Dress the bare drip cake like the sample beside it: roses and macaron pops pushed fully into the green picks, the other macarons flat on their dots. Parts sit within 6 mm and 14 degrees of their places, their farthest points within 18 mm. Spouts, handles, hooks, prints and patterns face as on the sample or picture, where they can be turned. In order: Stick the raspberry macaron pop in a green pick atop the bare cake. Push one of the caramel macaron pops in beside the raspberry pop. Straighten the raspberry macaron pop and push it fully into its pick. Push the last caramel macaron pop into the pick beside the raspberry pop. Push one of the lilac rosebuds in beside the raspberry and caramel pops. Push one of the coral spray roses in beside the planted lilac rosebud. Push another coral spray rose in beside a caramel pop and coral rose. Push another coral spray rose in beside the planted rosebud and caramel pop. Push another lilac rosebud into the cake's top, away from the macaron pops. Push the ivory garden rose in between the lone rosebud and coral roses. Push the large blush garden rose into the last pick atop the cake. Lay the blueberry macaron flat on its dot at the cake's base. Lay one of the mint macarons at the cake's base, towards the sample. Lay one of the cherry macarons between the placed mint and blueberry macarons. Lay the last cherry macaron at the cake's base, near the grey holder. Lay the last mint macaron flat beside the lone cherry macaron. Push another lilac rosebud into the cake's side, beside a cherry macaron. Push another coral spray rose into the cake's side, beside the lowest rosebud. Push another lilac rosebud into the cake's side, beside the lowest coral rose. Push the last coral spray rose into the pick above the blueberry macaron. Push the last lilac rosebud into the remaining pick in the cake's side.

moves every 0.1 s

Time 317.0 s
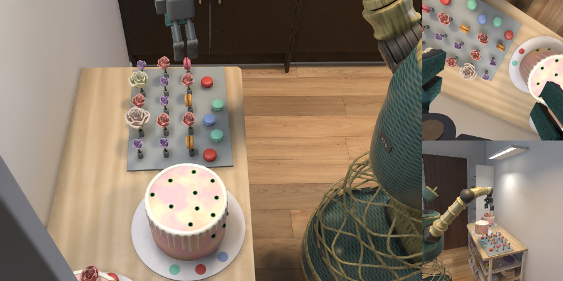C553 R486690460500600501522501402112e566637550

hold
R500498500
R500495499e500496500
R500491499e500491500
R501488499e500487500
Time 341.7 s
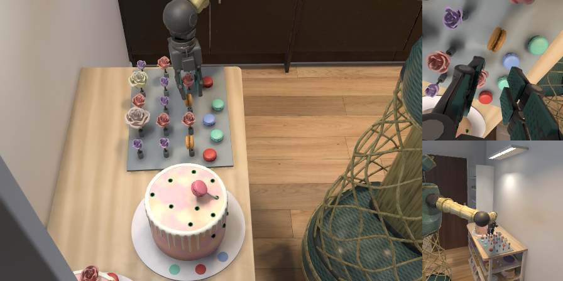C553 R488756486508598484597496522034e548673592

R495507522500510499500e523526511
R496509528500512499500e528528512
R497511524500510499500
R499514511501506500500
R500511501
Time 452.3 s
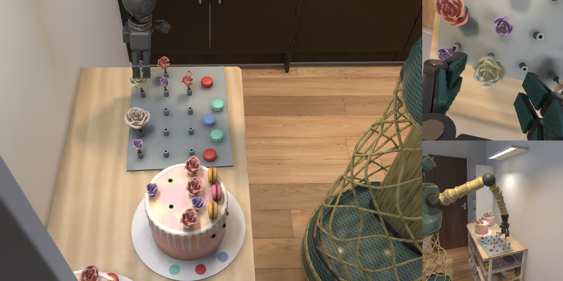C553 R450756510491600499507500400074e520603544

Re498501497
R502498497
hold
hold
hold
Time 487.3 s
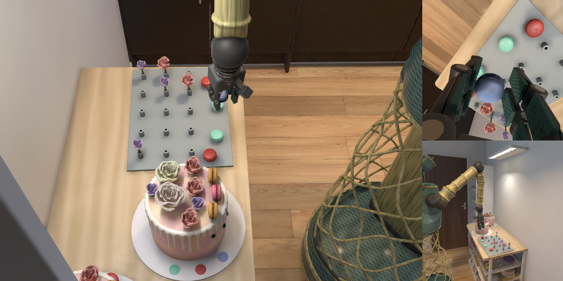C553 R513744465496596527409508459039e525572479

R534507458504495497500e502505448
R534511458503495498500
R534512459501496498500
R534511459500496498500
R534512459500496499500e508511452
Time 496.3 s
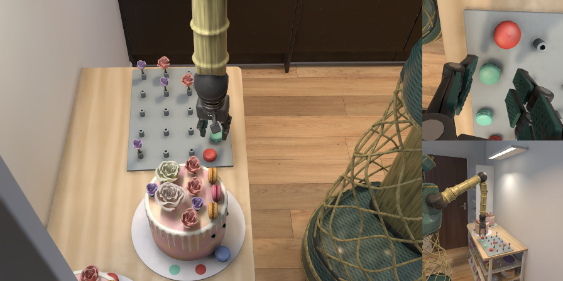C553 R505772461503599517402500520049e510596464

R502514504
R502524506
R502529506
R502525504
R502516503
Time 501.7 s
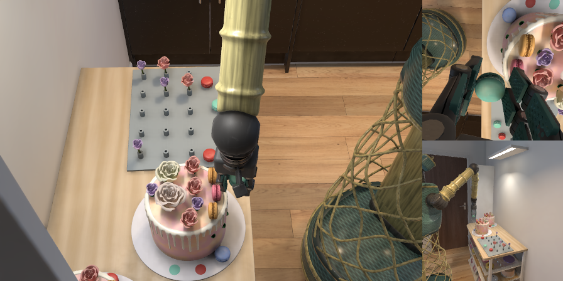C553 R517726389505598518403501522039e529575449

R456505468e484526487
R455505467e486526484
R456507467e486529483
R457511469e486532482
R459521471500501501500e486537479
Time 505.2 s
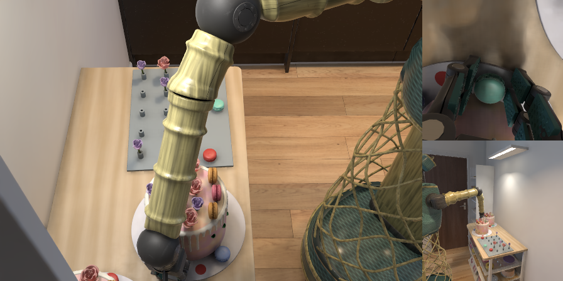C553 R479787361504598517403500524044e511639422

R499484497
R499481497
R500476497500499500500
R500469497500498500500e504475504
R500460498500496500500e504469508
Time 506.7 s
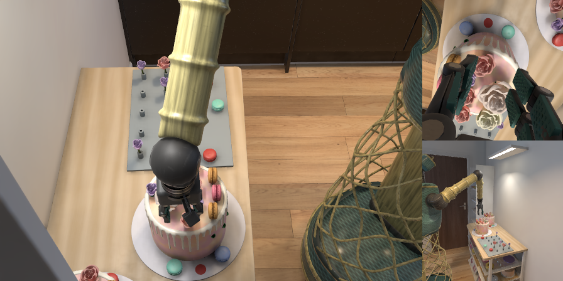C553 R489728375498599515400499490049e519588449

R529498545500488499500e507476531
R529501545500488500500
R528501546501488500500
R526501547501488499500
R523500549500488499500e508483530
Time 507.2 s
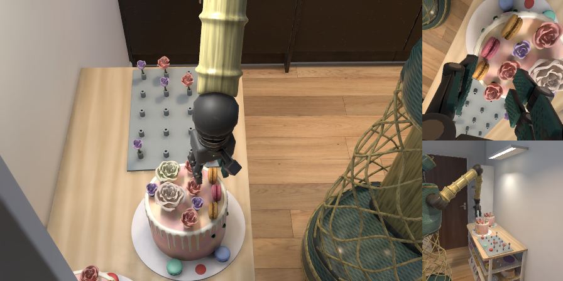C553 R504728400495599514405499468049e523576466

R518500551500488500500e509483531
R513500551501488500500e507487533
R507502552501488500500
R501503553501488500500
R497511550501488500500
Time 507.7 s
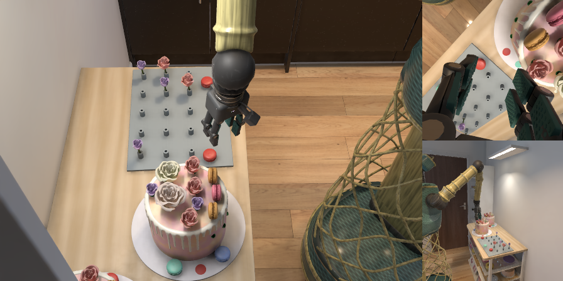C553 R509728429491599512415499447049e527570486

R496523545501488501500
R497536534502489501500
R498545521502490500500e481522476
R499552511501492500500e476531467
R500553504501493501500e473538469
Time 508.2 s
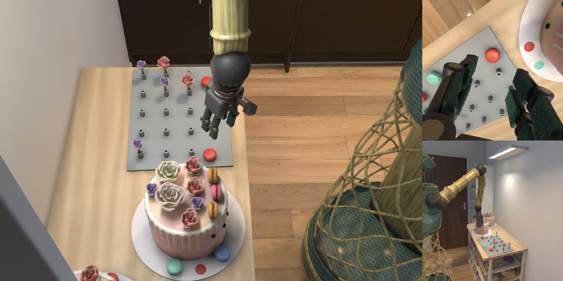C553 R507748445489599512428500431049e518580483

R501551501501494501500
R500546501500495501500
R500536501
R498523501500499500500
R499512501
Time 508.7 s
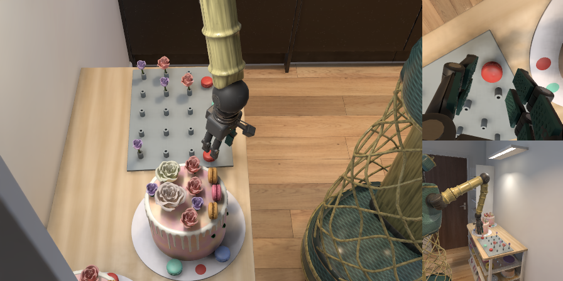C553 R507770446487598512433501425049e507599475

hold
hold
hold
R500501500
R498506500
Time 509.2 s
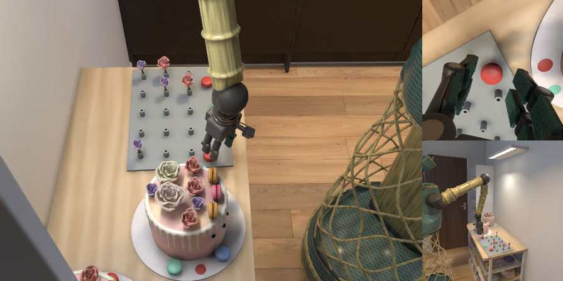C553 R507771446487598512433500425049e506601475

R497513501
R495522502499500501500
R495528503
R496523503
R498514502
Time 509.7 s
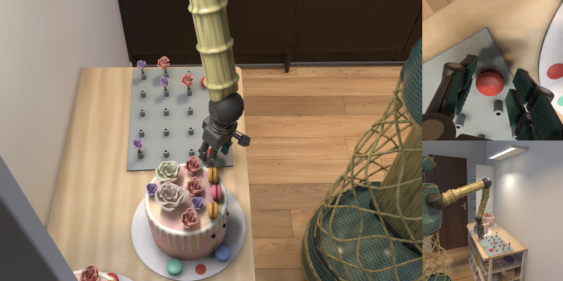C553 R504783448487598511434500425049e501612476

R500505500500500500500
hold
R501500500
R500500500500500500492
R500500500
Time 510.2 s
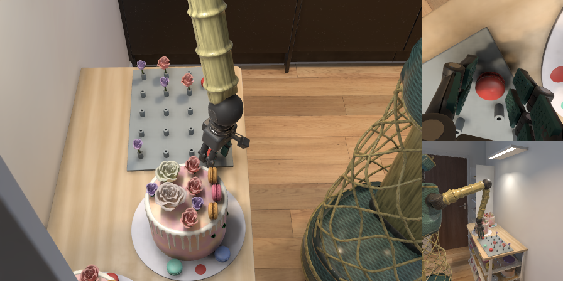C553 R504785448487598511434500425049e501613476

hold
hold
hold
hold
hold
R500500500500500500497
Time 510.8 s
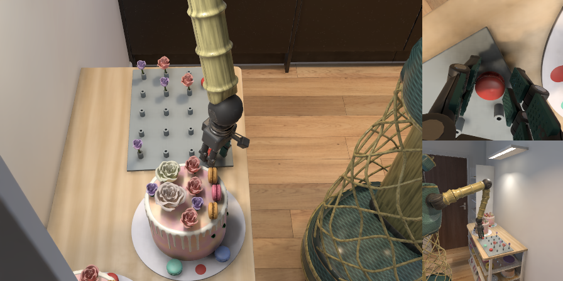C553 R504785448487598511434500425041e501613476

hold
R501501500
hold
hold
hold
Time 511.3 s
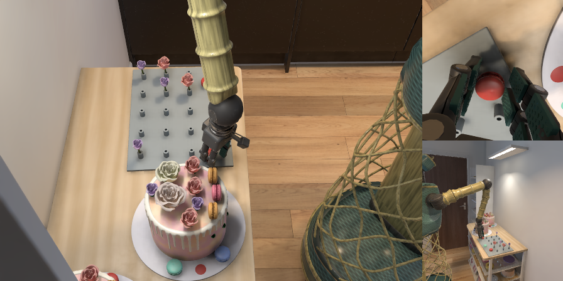C553 R504785448487598511434499425039e501614477

R500493500
R500484500e506484502
R501474499e510475502
R501467499500501500500e514467500
R500457497500502500500e521457497
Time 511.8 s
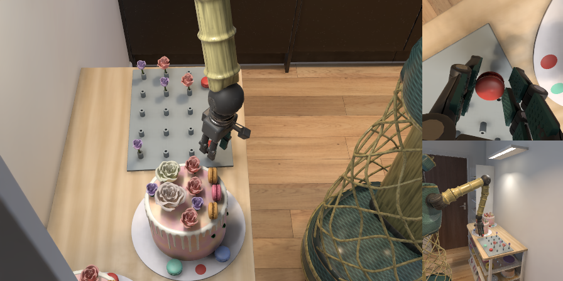C553 R504772448487599511433499426039e505603478

R500450494500504500500e527450494
R500448487500505500500e530450493
R499450479501505500500e527458497
R498455470501505499500e521469501
R496460462500505499500e516478502
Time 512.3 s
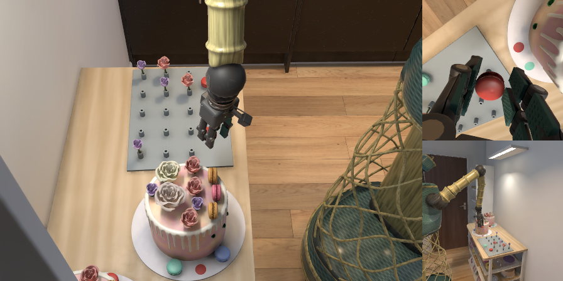C553 R504746437488599512426499432039e519580477

R496467456500506500500e510488497
R497473453501506500500e505495491
R496475450500506500500e503498486
R496477449500506499500e503499484
R496477450500506499500
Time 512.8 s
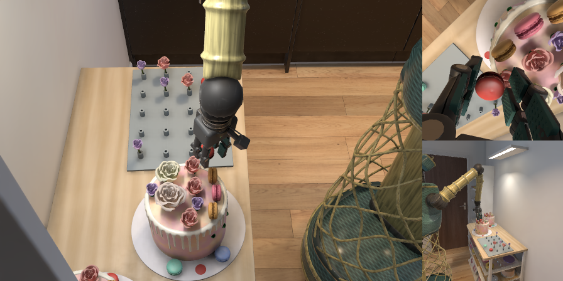C553 R502733413490598514420500440039e522576471

R496477450500506500500
R496477450499506500500
R497477450499506500500
R497477451500506500500e506500474
R496478450500506500500
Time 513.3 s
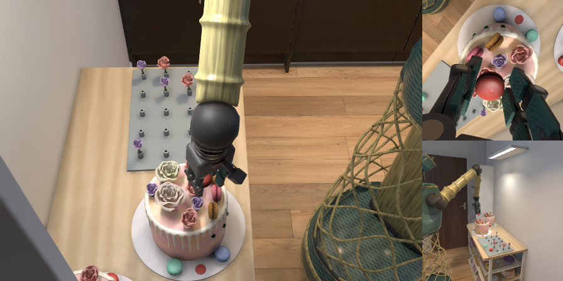C553 R500720386492599515413500450039e525577459

R496484449500507500500
R496493449500507500500
R496514458500507500500
R498535469500507501500e497526461
R499549482499506501500e495529465
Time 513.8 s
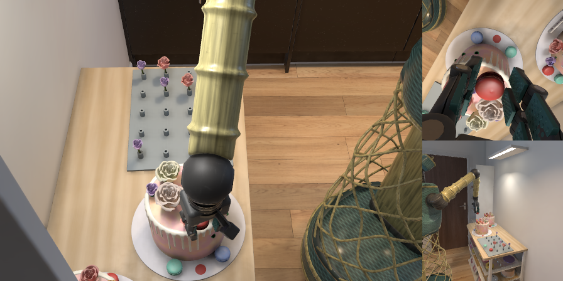C553 R499725360494598517407500463039e524586440

R500554494499504500500e493530474
R500556501499503500500
R500556502499503501500
R500556501500503501500e493534478
R500555501500503500500e494536478
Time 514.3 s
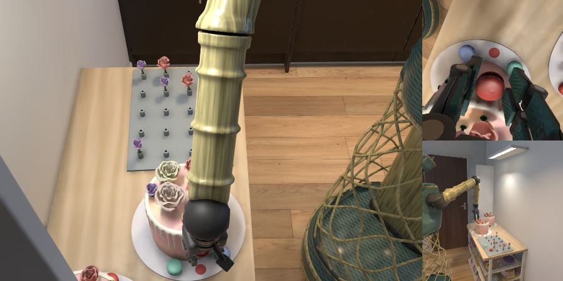C553 R498756360495598517405500469039e520605426

R501551501500503500500
R501546502500503501500
R500532501
R500519500
R501508500
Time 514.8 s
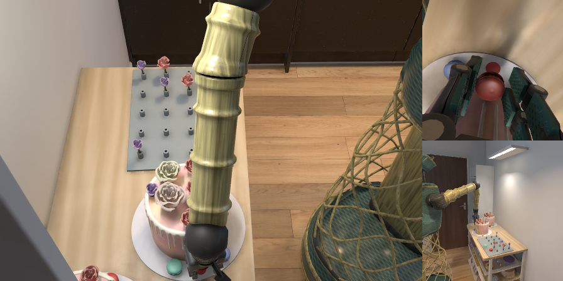C553 R499774360495598517404500472039e518620419

R501502501
hold
hold
hold
R498510502
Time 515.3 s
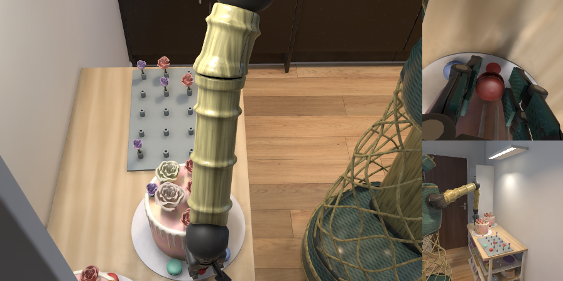C553 R498774360495598517404500472039e518620419

R495519504499501499500e496515498
R496523505e496517497
R497520503e497515497
R500516502e499512496
R501511501e500508497
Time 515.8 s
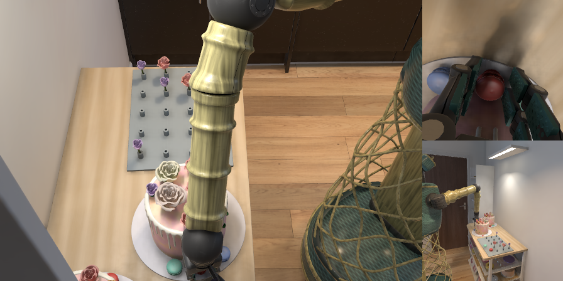C553 R497785362496599516404501473039e516628418

R501506500e500505498
R500504500e500503499
R500503500e500503499
Re500501500
hold
hold
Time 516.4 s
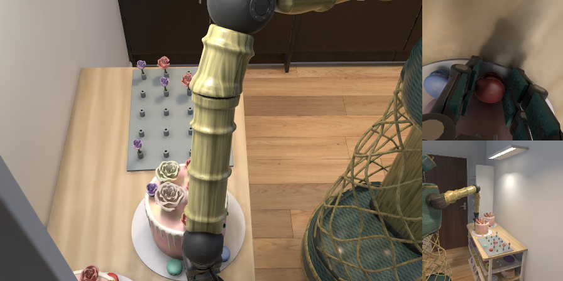C553 R497787362496599516404500473039e516630417

hold
R500500500500500500505
hold
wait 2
R501499500
R501494499
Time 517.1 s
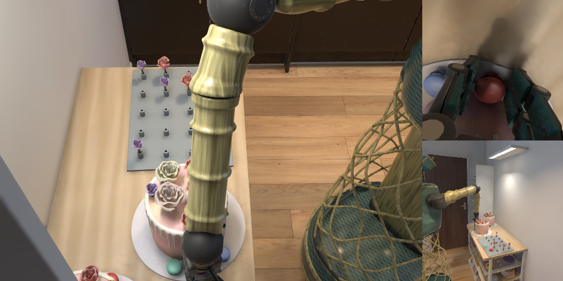C553 R497787362496599516404501473044e516630417

R501488498
R501483497
R501479497
R501472497500498500500
R501465498500497500500
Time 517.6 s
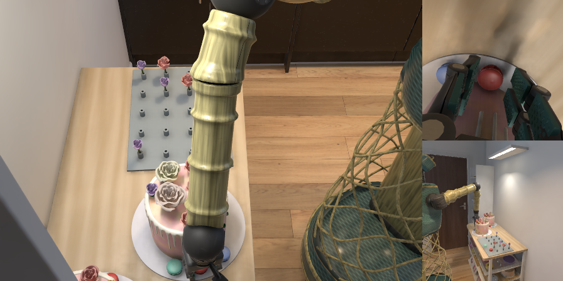C553 R498777360496599516404500472044e517622420

R500454498500495500500e504466514
R500447499500494499500e505462518
R500444499499493499500e505462522
R500445500500493500500
R500443500500493500500
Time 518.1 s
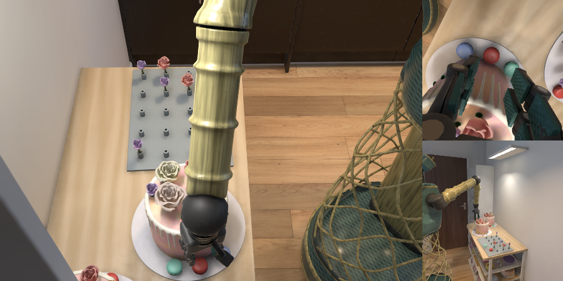C553 R497752360494599514407500462044e520602430

R501443501500493499500e505467526
R501446508500491499500e505467530
R501450516500489499505e505468535
R502465532500487499500
R502481546500485500500
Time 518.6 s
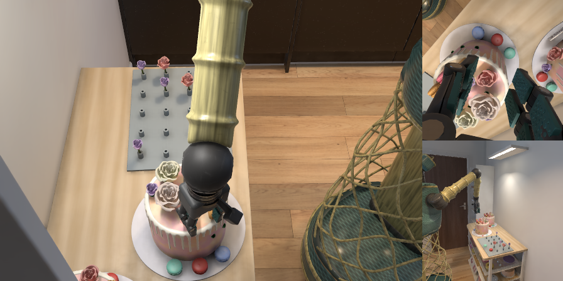C553 R498722368492599513417501445049e522584448

R503499553500486500500
R503510554500487500500e497491538
R503516552500487500500
R504517552501487500500
R504517553501488500500
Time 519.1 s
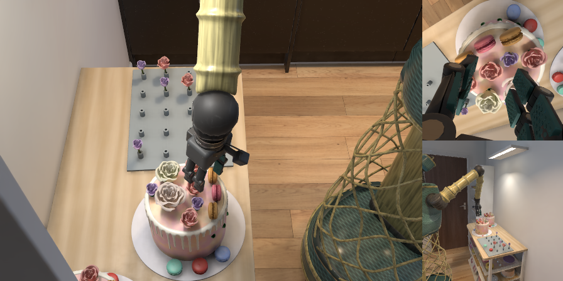C553 R499726397489599510434500425049e520580470

R504517553500488501500e499497531
R503517553500488501500e500497530
R504516552501488500500e499499531
R504516551501488500500
R503517552501488501500
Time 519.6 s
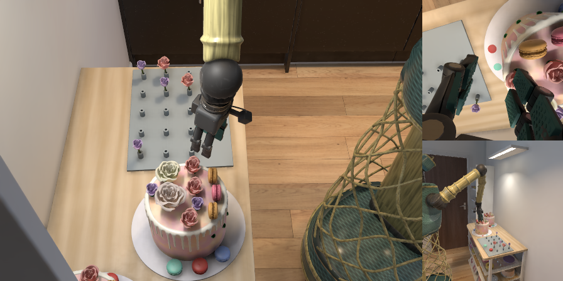C553 R501736426487599507453500412049e519579489

R503517553500488501500
R504516552500488500500
R504517553501488500500
R503517553501487501500
R504517552501488501500
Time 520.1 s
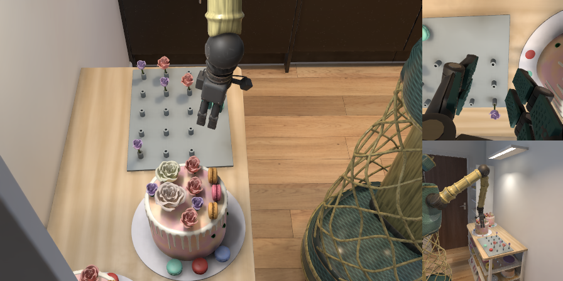C553 R502745455485599504475500403049e519582509

R503516552500488501500
R503516552500488501500
R503517553501488501500
R504517552501488501500e508510537
R503516551501488501500e510510537
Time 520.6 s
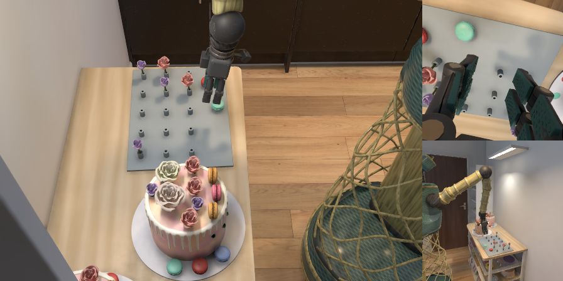C553 R504754485483599499499499400049e523587531

R503516552501488500500e510510534
R504517553501488500500e510509532
R503517552501488501500
R503516551501488501500
R503516548501488501500
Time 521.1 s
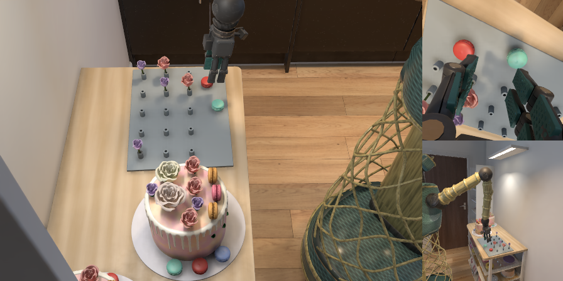C553 R505763514483599496522500402049e529593549

R502516541501490501500
R500515525500494500500
R499513509
R499508500501500500500
hold
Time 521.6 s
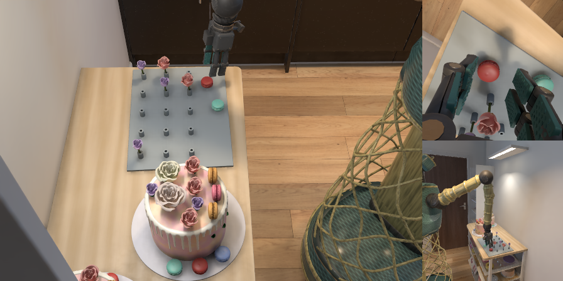C553 R505771526484599494532499405049e530599556

R501499499
hold
R500500499
R498507500
R497515501500501501500
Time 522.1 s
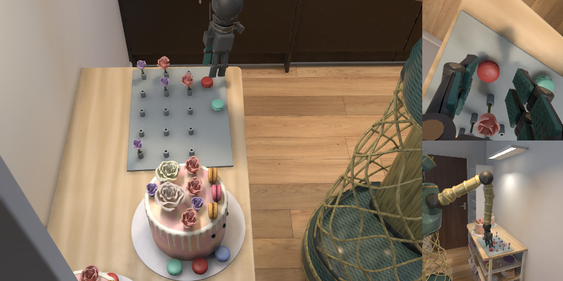C553 R505772526484599495532500405049e529600557

R496524501e496529516
R495530501e494534515
R496525500e495529511
R497516499e497519507
R499506499e499508504
